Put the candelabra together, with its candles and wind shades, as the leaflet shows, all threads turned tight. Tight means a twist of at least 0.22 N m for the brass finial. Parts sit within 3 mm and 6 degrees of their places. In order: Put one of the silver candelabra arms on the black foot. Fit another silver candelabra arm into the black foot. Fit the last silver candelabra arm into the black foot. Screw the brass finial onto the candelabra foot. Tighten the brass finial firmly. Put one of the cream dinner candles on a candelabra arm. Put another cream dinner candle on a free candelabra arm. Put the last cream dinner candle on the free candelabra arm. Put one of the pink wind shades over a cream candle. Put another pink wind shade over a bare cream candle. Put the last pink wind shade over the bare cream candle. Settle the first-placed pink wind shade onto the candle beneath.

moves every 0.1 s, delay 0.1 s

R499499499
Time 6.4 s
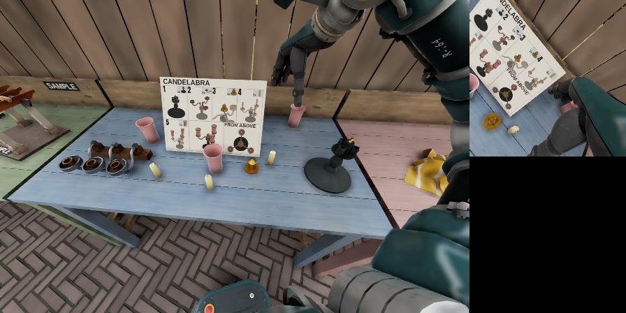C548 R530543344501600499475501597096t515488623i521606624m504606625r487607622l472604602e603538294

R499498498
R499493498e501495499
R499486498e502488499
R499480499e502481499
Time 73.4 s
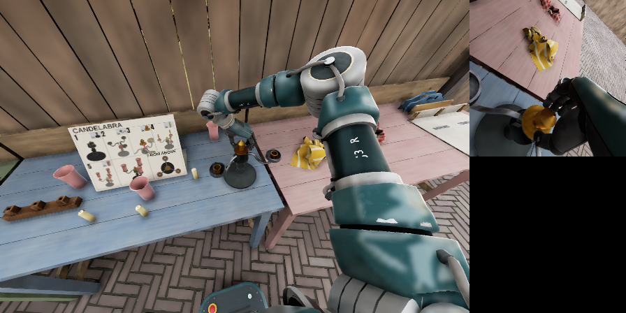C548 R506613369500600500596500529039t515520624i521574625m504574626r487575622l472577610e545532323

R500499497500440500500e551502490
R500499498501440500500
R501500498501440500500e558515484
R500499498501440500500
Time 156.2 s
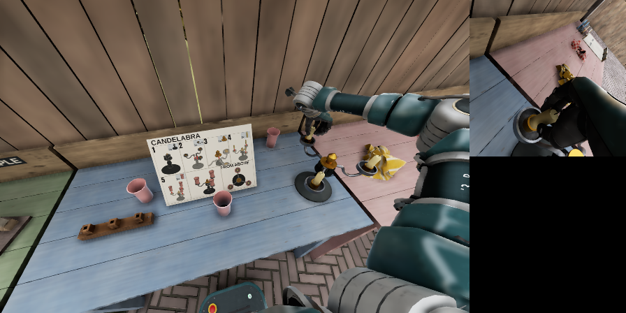C548 R582609385507600499588494547015t515532624i521563625m504561625r487557622l473559609e597542301

hold
R499499499
hold
Rt501507498i499495499
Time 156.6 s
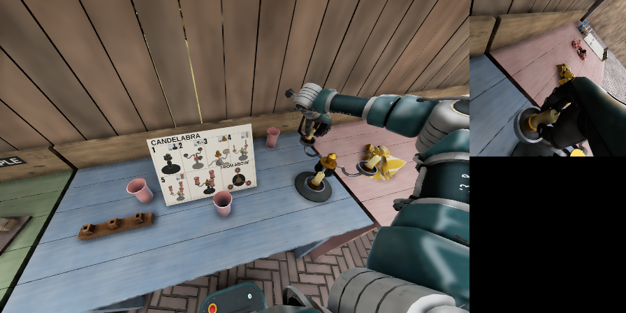C548 R582609385507600499588494547015t515532624i521563625m504561625r487557622l473559609e597542301

Rt500503499i500498499m500499499
R499498498t500499500i501500500m500501500
R499497498i500501500r500501500l500501500
Rt500499500i500502500m500502500r500502500l500502500
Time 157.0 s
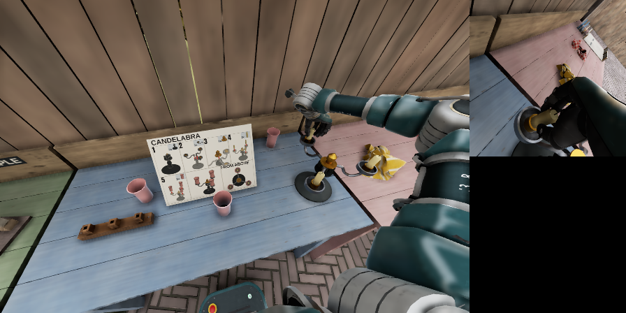C548 R582609385507600499588494547016t514531624i522564625m503561625r487557622l473559609e597542301

R499493499t500498500i500503500m500503500r500503500l500503500
R499487499t500496500i500504500m500504500r500505500l500505500
R494480505500497500500t500491500i500509500m500510500r500513500l500511501
R488476515500492501500t501486500i500514500m500515500r500517500l498519501
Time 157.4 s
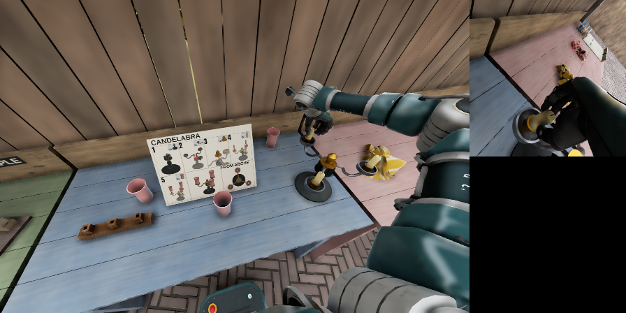C548 R582607385507600499588494547022t514529624i522567625m503564625r487560622l473562609e597541301

R476485532500485502500t501483500i500517500m500518500r500520500l500519500
R466502546500479502500t500482500i499518500m501518500r501515500l500519499
R461519554500476502500t500482500i499517500m501517500r500518500l501517497
R460529554500476502500t500485500i500513500m500514500r500516500l501513496
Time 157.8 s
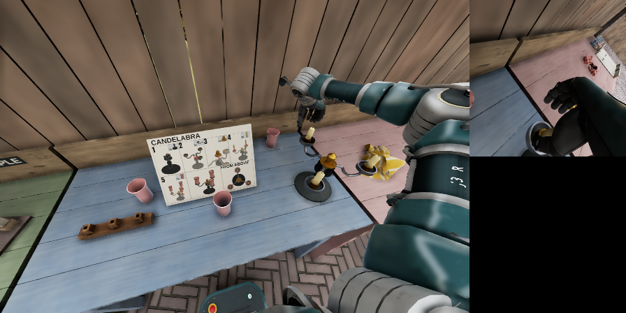C548 R571603400504600500574497567066t515508624i521589626m504587625r488584622l472589609e586541311

R463538550501477502500i500506500m500508500
R467545545501479502500i500501500l500504498
R475548535501483502500
R482548523501489501500
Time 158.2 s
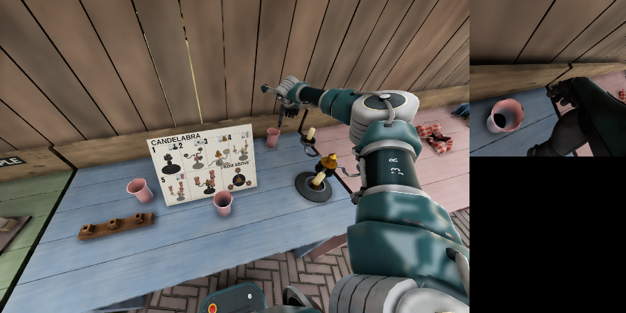C548 R557619421501600499550500587087t515495624i521598626m504598625r487598622l473598606e567554321

R491539511501494501500
R496526502
R500513498l499502499
hold
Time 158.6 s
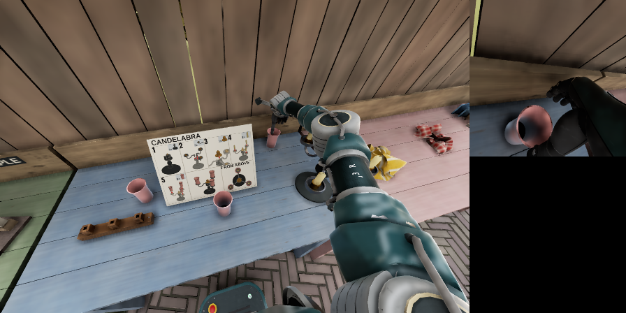C548 R554633425499600499543501590087t515495624i521598626m504598625r487598622l473597606e560563323

hold
hold
hold
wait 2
R499499496
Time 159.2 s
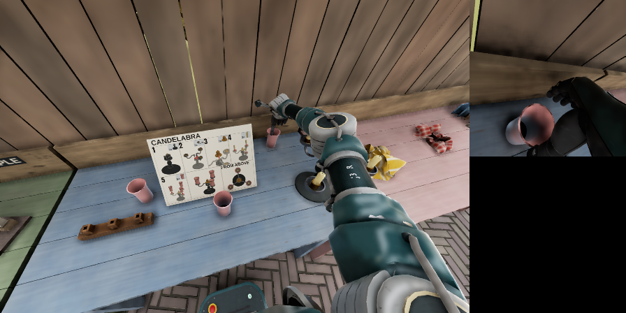C548 R553634426499600500543500590087t515495624i521598626m504598625r487598622l473596607e560564323

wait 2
R499498497
hold
R499502497
R498507496
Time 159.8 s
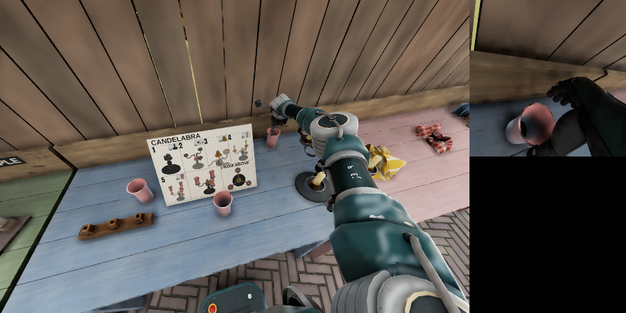C548 R553635425499600500543500590087t515495624i521598626m504598625r487598622l473596607e560563323

R496515495500500499500
R497523495
R498523496
R499516497
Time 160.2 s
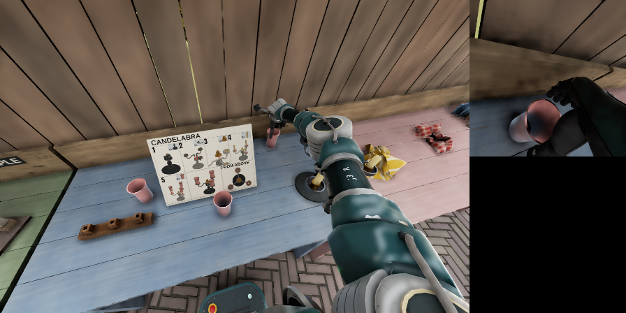C548 R553641425500600500543500590087t515495624i521598626m504598625r487598622l473596607e558567323

R499507497
R499502497
hold
hold
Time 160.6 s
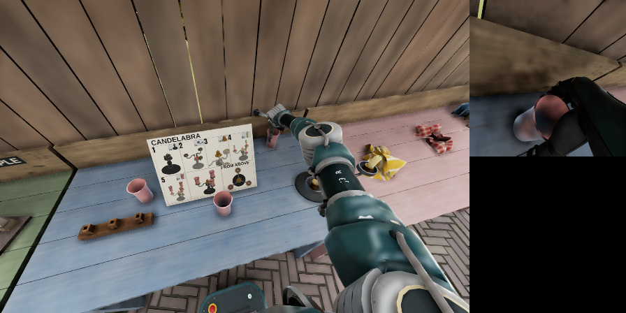C548 R553646424500600500543500590087t515495624i521598626m504598625r487598622l473596607e555571323

Rt500502500m500499500l500498501
R499497497t500507500i500494500m500493500r500495500l500493503
Rt500512500i500489500m500488500r500489500l500488502
R499496497t500512500i500489500m500488500r500489500l500488501
R500496496t500512500i500489500m500488500r500489500l500489500
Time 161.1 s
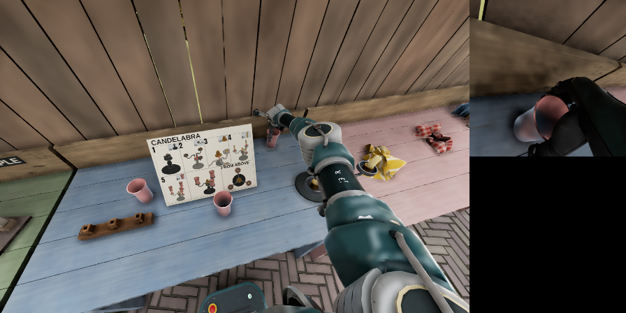C548 R553645425500600500543500590074t515502624i521592626m504591625r487593622l473588609e555571323

R500495496t500511500i500489500m500488500r500489500l500490500
R499492497t500499500i500498500m500495500l500499500
R499484497t500508500i500499500m500499499r500497500l500504500
R499471497t501518499i500495500m500498499
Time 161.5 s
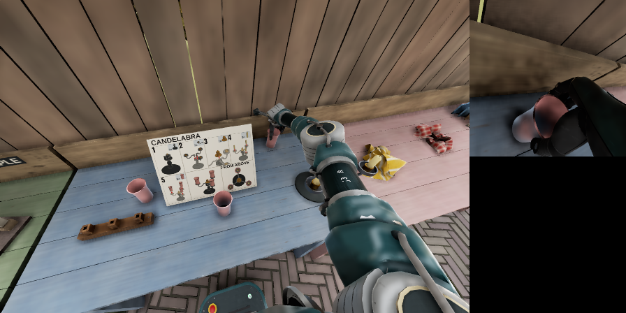C548 R553643425500600500543500590059t515508624i521583626m504581626r487578622l473577609e557568323

R500457496t501525497i500490499m500496499
R502443492500501500500t501521497m500493499e521462496
R507435485500502500500t501522496i499486498m500490498r500498500l500498500e528458493
R513434478500504500500i499486499
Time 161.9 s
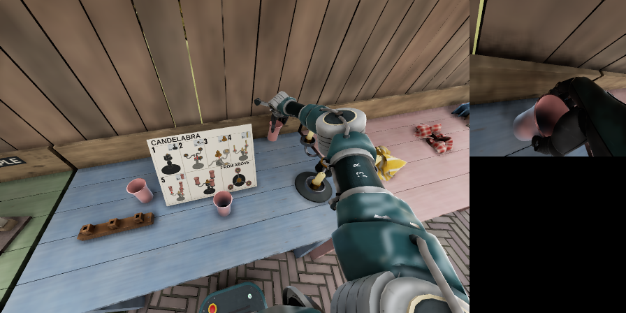C548 R554625423501600500544500590056t515513624i521584625m504583626r487579622l473581609e568553321

R518437472500505500500t501521497
R522440468499506500500
R524442465499507500500
R526444462499508500500
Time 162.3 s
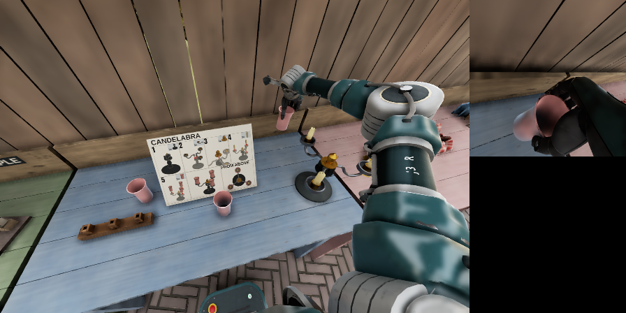C548 R562599412501600500551499586055t515513624i521584625m504583625r487577622l473579609e584539311

R528447459499508500500
R531452456499508500500
R532462455499509500500
R529491459498508500500e528503472
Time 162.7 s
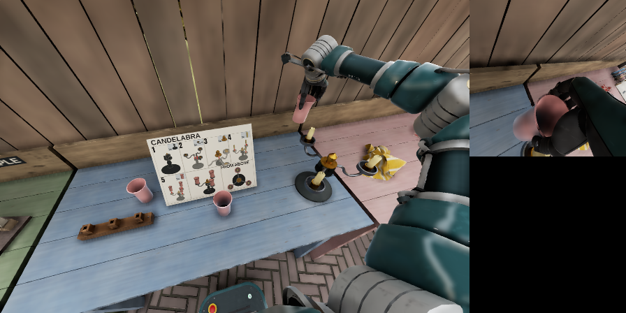C548 R572580398501600500559499581055t515513624i521584625m504583625r487577622l473579609e595534301

R523522468498506500500e523512478
R512542482499504500500e515515487
R503544493
R499533498
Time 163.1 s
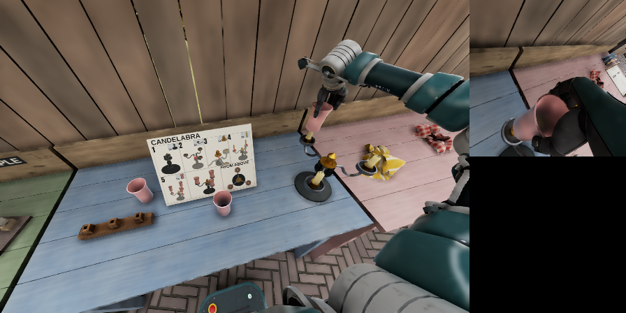C548 R582585386501600499566500575055t515513624i521583625m504583625r487577622l473579609e604538292

R499520498
R499508498
hold
hold
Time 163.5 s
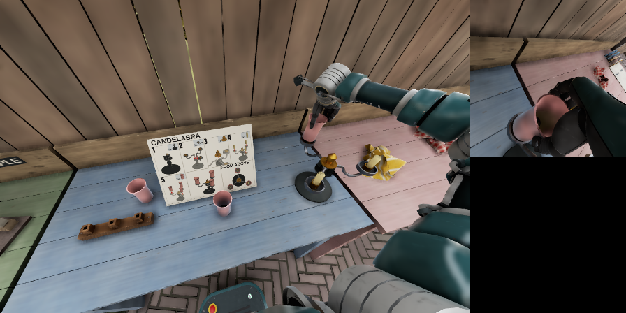C548 R582596385501600499567500575055t515513624i521583625m504583625r487577622l473579609e605541292

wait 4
R499498499
hold
hold
hold
R498500499500500499500
R497502499500500498500
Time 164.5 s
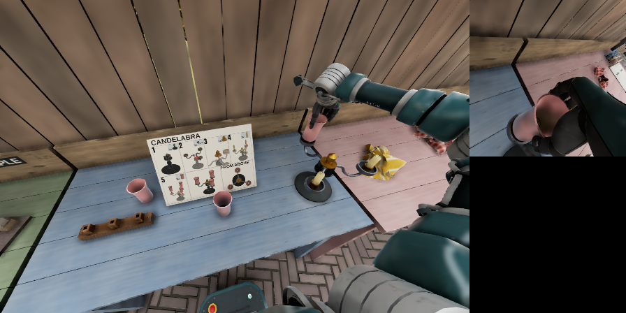C548 R582596386501600499567500575055t515513624i521583625m504583625r487577622l473579609e605540293

R497504499499500497500
R498505498
R499505498500500499500
R499505498
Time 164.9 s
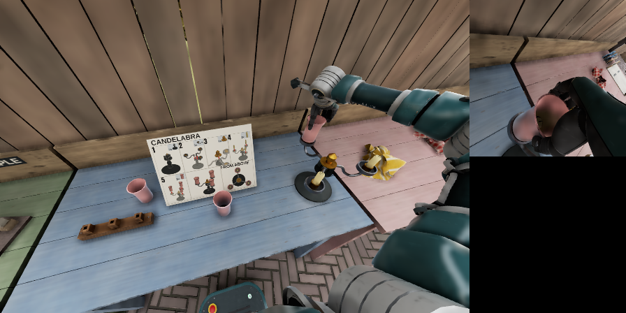C548 R582598386504600498567499575055t515513624i521583625m504583625r487577622l473579609e604541294

R500504498
R500504498
R500504498
R500503498
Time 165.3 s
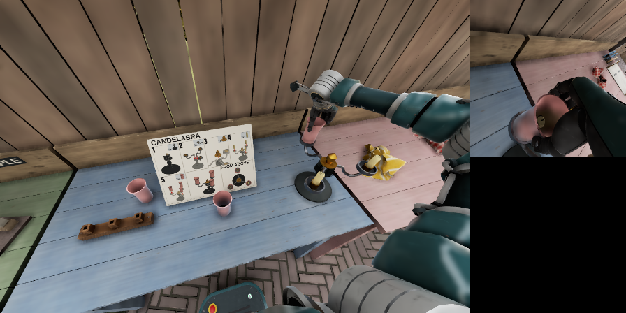C548 R582600385504600498567499575055t515513624i521583625m504583625r487577622l473579609e604541294

hold
hold
R499498498t500519497i499488499m501491498
Rt500509499i500495500m501496499
Rt500499500i500501500m500501500
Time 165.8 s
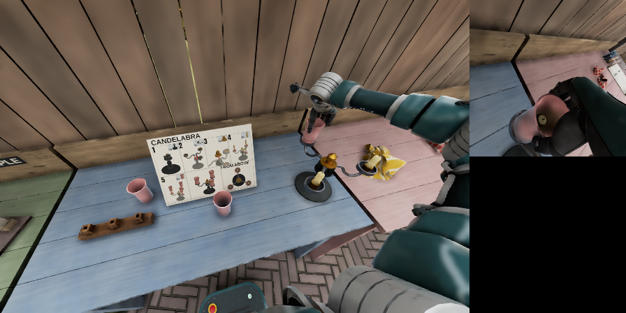C548 R582601385504600498567499575055t515513624i521583625m504583625r487577622l473579609e604542294

R499497499r500501500l500501500
R499496499t500499500i500502500m500502500r500503500l500502500
Rt500499500i500502500m500502500r500504500l500503500
R499497498t500497500i500504500m500504500r500505500l500504500
